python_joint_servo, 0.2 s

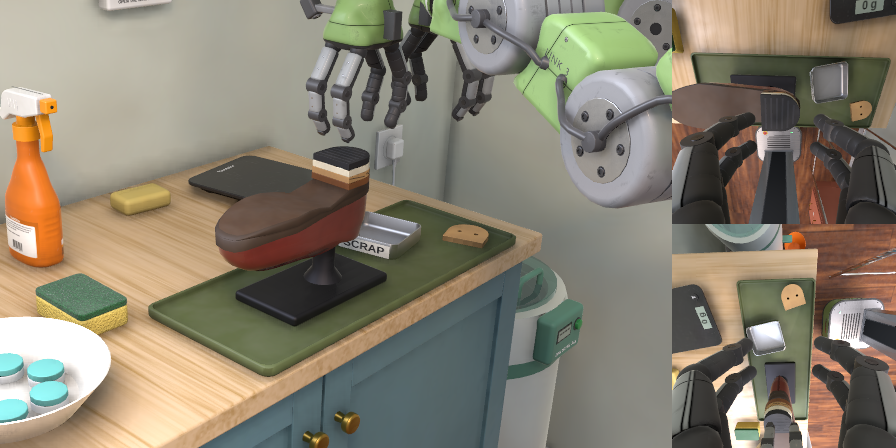R joints 2 29 73 15 70 -160 -110, 608 -218 213, 0 0 -100, -100 4 0, 68, tips 18 -42 147, 18 42 147, -18 42 147, -18 -42 147. L joints -25 53 45 13 123 144 -123, 620 -57 216, 0 0 -100, -3 -100 0, 65, tips 18 41 147, 18 -40 146, -18 -40 146, -18 40 146. Torso joints 731. Base. Camera -25 820 530, 56 -73 -38, -78 -62 5
right.servo_j([0.039, 0.498, 1.278, 0.269, 1.230, -2.789, -1.913])
right.gripper.move(0.068)
right.move_thumb(0.018, -0.042, 0.147)
right.move_index(0.018, 0.042, 0.147)
right.move_middle(-0.018, 0.042, 0.147)
right.move_ring(-0.018, -0.042, 0.147)
left.servo_j([-0.443, 0.921, 0.782, 0.234, 2.149, 2.507, -2.150])
left.gripper.move(0.065)
left.move_thumb(0.018, 0.041, 0.147)
left.move_index(0.018, -0.040, 0.146)
left.move_middle(-0.018, -0.040, 0.146)
left.move_ring(-0.018, 0.040, 0.146)
torso.move(0.731)
base.move(0.000, 0.000, 0.000)

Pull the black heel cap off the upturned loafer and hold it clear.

right.servo_j([0.038, 0.494, 1.286, 0.266, 1.231, -2.791, -1.911])
left.servo_j([-0.432, 0.903, 0.760, 0.263, 2.170, 2.480, -2.140])
left.gripper.move(0.066)
left.move_index(0.018, -0.041, 0.147)
left.move_middle(-0.018, -0.041, 0.147)
left.move_ring(-0.018, 0.041, 0.147)
